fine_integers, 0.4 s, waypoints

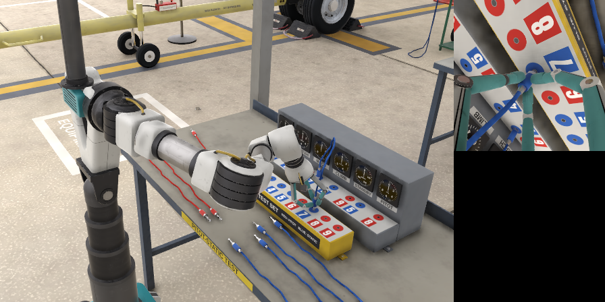R 552 -392 100, 46 -2 -89, -43 87 -24, 10, tips 0 -13 198, 7 4 196, -12 4 198. Base. Camera -407 -1311 1020, 49 72 -49, 83 -56 1
55234,-39202,10000,-6790,25939,-1945,973,0,-1306,19839,711,432,19573,-1173,403,19794,0,0,0

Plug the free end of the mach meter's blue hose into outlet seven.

55445,-39265,7431,-6811,26038,-1874,2842,-100,1404,18745,-2116,-1168,18258,2104,-1185,18197,-25,7,2
